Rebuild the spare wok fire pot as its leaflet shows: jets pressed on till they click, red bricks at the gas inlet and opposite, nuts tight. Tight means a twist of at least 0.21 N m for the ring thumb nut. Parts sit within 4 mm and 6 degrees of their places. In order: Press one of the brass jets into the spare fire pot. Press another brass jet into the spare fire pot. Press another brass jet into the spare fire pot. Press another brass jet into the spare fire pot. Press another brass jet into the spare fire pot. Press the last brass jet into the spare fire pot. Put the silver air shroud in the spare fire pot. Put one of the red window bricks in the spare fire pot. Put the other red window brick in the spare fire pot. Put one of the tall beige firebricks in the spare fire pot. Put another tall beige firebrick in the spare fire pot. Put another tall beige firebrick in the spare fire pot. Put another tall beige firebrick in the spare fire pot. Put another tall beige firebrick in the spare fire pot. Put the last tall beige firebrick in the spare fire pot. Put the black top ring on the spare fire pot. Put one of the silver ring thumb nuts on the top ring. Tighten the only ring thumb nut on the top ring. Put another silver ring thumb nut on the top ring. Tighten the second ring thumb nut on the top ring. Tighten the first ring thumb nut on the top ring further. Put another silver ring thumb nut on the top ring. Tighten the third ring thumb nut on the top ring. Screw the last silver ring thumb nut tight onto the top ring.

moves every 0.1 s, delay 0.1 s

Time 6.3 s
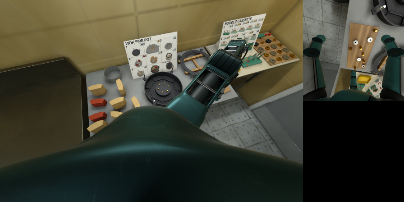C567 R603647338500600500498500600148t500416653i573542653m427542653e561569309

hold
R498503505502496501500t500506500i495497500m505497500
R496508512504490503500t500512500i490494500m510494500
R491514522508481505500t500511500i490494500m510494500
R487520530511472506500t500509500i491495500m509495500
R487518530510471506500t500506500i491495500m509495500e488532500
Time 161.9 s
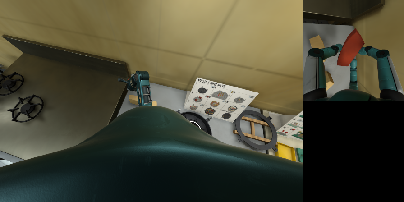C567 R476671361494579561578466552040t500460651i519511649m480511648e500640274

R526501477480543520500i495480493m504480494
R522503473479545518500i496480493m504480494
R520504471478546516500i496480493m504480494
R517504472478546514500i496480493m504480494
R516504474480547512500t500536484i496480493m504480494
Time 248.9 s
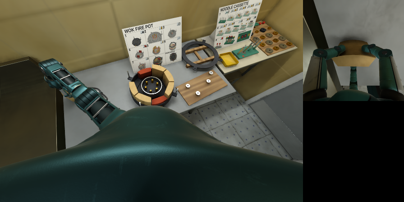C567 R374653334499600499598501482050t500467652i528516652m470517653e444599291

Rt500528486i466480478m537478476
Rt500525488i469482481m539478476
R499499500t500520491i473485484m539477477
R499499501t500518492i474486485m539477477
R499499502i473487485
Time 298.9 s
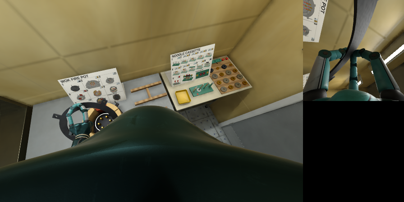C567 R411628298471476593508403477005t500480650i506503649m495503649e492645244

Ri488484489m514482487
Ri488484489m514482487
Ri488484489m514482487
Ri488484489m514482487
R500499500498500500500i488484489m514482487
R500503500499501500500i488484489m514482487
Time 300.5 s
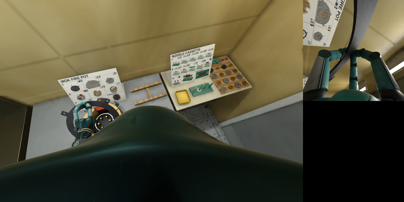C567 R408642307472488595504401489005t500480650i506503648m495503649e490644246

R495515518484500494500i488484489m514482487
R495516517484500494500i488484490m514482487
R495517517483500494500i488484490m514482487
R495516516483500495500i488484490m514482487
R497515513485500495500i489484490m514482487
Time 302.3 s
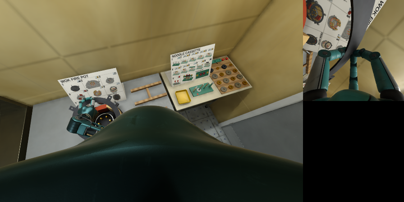C567 R403660322472528592491404526007t500477651i506503648m495503649e479641253

R500501501493500498500i489483490m513482488
R500503503492500497500i489483490m513482488
R500506504491500497500i489483490m513482488
R499509506490500497500i489483490m513482488
R499511507489500496500i489483490m513482488
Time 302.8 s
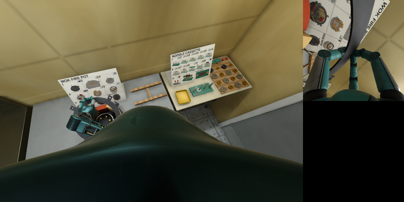C567 R403662323473533591490405531007t500477652i506503648m495503649e477640255

R499512507489500496500i489483490m513482488
R499513506489500496500i489483490m513482488
R499514506489500496500i489483490m513482488
R499514505489500496500i489483490m513482488
R499514505489500497500i489483490m513481487
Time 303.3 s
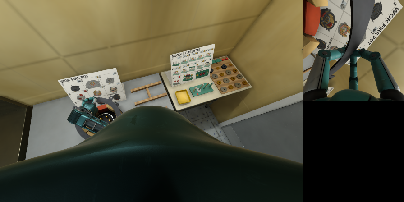C567 R401670327475544586486410542007t500477652i506503648m495503649e474639258

R499514504489500497500i489483490m513481487
R500514504489500496500i489483490m513481487
R500514504490500496500i489483490m513481487
R500514503490500496500i489483490m513481487
R500513503490500497500i489483490m513481488
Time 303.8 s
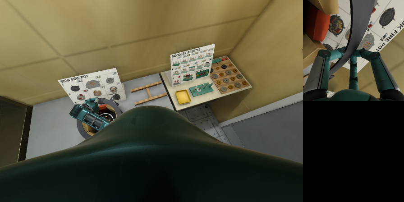C567 R401679330477554581483416551007t500477652i506503648m495503649e470636262

R500511502490500497500i489483490m513481488
R500509501491500497500i489483490m513481488
R500505500i489483490m513481488
R501502500494500498500i489483490m513481488
R501499499i489483490m513481488
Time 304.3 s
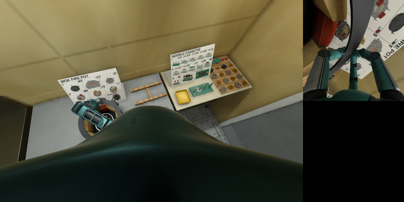C567 R400686331478561576481421558007t500477652i506503648m495503649e467634265

Ri489483490m513481488
Ri489483490m513481488
Ri489483490m513481488
Ri489483490m513481488
Ri489483490m513481488
Ri489483490m513481488
Ri489483490m513481488
Ri489483490m513481488
R501498499i489483490m513481488
R501499499i489483490m513481488
R500500499494500498500i489483490m513481488
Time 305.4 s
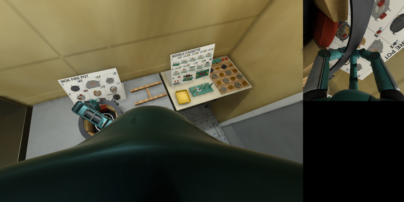C567 R400687331479562575481422559007t500477652i506503648m495503649e467634266

R500502499i489483490m513481488
R500505500493500498500i489483490m513481488
R501507500492500497500i489483490m513481488
R500506501492500497500i489483490m513481488
R500507500492500497500i489483490m513481488
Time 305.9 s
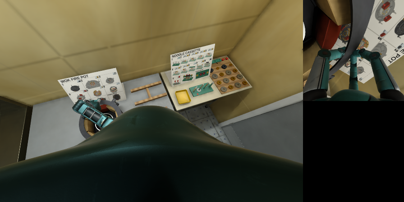C567 R400690332480566572479425563007t500477652i506503648m495503649e465632268

R501507500492500498500i489483490m513481488
R501507500492500498500i489483490m513481488
R501507500492500497500i489483490m513481488
R501506500493500497500i489483490m513481488
R501505499493500498500i489483490m513481488
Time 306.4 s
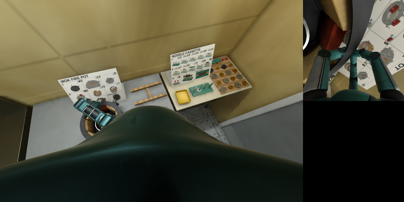C567 R400696332481571568477430568007t500477652i506503648m495503649e462629271

R501504499i489483490m513481488
R501502499494500498500i489483490m513481488
R501500499i489483490m513481488
Ri489483490m513481488
Ri489483490m513481488
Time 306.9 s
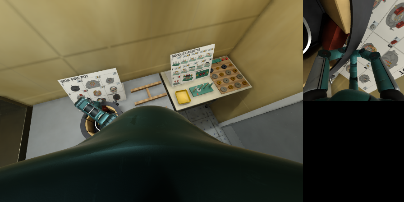C567 R399698332482573565477432570007t500477652i506503648m495503649e460628273

Ri489483490m513481488
Ri489483490m513481488
Ri489483490m513481488
Ri489483490m513481488
R501501500500500500500t500522489i493492495m509491494
R501500500t500502500i499499500m501499500
Rt500499500i501500500m499500500
R501499500t500498500i501501500m499501500
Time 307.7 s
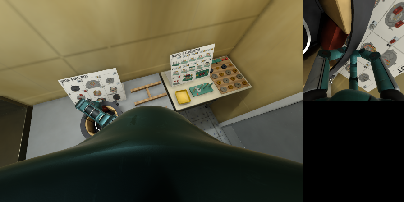C567 R399698333481572567478430568009t500475652i507504649m494503649e460628272

R500499500t500499499i502501500m498501500
R500499500t500498499i502501500m498501500
R501497499t500492500i512507502m487507502
R502493495t500485500i519511503m477513502
R503489491t500481500i522513502m476514502
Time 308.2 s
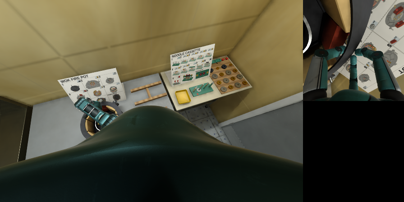C567 R399697332482573566477432570026t500468652i514508650m486508650e460628272

R504484486t500488500i517510501m483510501
R504483484t500497500m491505501
R504486487t500503501i505503501
R505491491499501500500t500504500i497498500m503498500
R508495494498503502500t500509500i496498500m504498500
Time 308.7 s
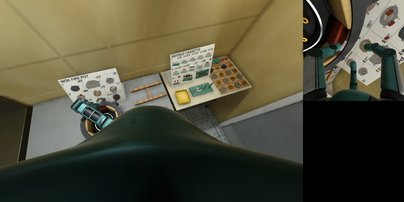C567 R401690326482574565477432570066t500456653i535520652m465520652e465632268

R514498494495506504500t500511500i496498500m504498500
R524499493491511507500t500505500i496498500m504498500
R534498490488516509500t500502500i499500500m501500500
R543498486485520511500t500506498i492495498m508495498
R549497483483523512500t500502500i499499500m501499500
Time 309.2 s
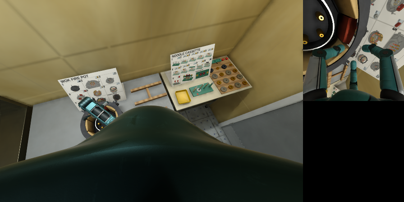C567 R413689321485581557498442581052t500465653i529517652m470517652e474637265

R552497483482526511500t500505499i494497499m506497499
R552497483482527509500t500499501i502501501m498501501
R552498483482528508500
R552498482482529507500
R553498482483530505500
